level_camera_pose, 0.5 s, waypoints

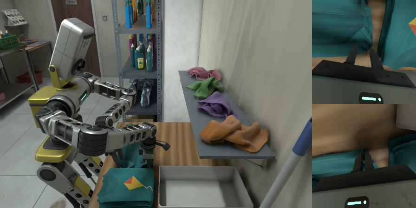R -39 713 766, 0 100 5, -2 5 -100, 7. L -177 677 761, 25 97 -5, -19 0 -98, 37. Base. Camera 1559, 0 45 89, 100 1 0
R490678441500600505498505400007 L456669440525597495481500402037 B500500500

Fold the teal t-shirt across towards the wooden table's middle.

R490678441500600505498505400008 L457675440527596495484500401040
